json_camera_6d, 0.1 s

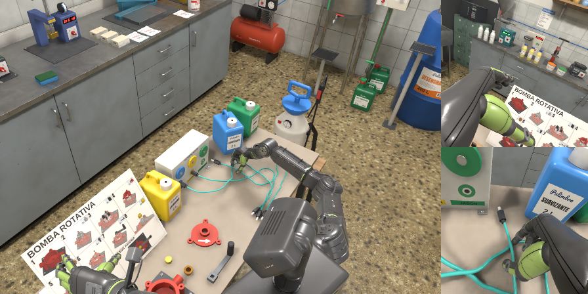R 66 93 1639, -35 79 50, -44 -61 66, 17, tips 15 24 124, 15 70 125, 6 43 73, -10 41 63, -21 39 57. L -301 261 853, -28 -17 95, 96 4 29, 96, tips 15 12 123, 21 -106 124, 4 -106 125, -13 -107 122, -28 -104 102. Base. Camera 1180, 4 -75 -66
{"right": {"position": [0.066, 0.093, 1.639], "rotation": [-0.827, -0.012, -0.562, -0.440, -0.609, 0.660], "gripper": 0.017, "thumb": [0.015, 0.024, 0.124], "index": [0.015, 0.070, 0.125], "middle": [0.006, 0.043, 0.073], "ring": [-0.010, 0.041, 0.063], "little": [-0.021, 0.039, 0.057]}, "left": {"position": [-0.301, 0.261, 0.853], "rotation": [0.083, -0.985, -0.148, 0.958, 0.037, 0.285], "gripper": 0.096, "thumb": [0.015, 0.012, 0.123], "index": [0.021, -0.106, 0.124], "middle": [0.004, -0.106, 0.125], "ring": [-0.013, -0.107, 0.122], "little": [-0.028, -0.104, 0.102]}, "base": [0.000, 0.000, 0.000]}

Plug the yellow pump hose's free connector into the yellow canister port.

{"right": {"position": [0.066, 0.092, 1.639], "rotation": [-0.827, -0.012, -0.562, -0.440, -0.609, 0.660], "gripper": 0.020, "thumb": [0.015, 0.021, 0.124], "index": [0.015, 0.070, 0.125], "middle": [0.006, 0.044, 0.075], "ring": [-0.010, 0.041, 0.064], "little": [-0.021, 0.039, 0.058]}, "left": {"position": [-0.301, 0.260, 0.853], "rotation": [0.083, -0.985, -0.149, 0.958, 0.037, 0.286], "gripper": 0.096, "thumb": [0.015, 0.012, 0.123], "index": [0.021, -0.106, 0.124], "middle": [0.004, -0.106, 0.125], "ring": [-0.013, -0.107, 0.122], "little": [-0.028, -0.104, 0.102]}, "base": [0.000, 0.000, 0.000]}
